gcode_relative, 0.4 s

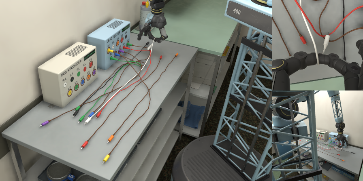R 206 -553 101, -9 -8 -99, 36 -93 4, 0, tips 0 -10 157, 30 95 177, 0 6 159, -30 95 176. Base. Camera 1052 678 790, -42 -70 -57, -87 49 4

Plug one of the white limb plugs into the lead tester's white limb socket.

G91 G1 X-13.6 Y2.0 Z-1.6 A-0.4 B0.1 C-5.9 S0.4
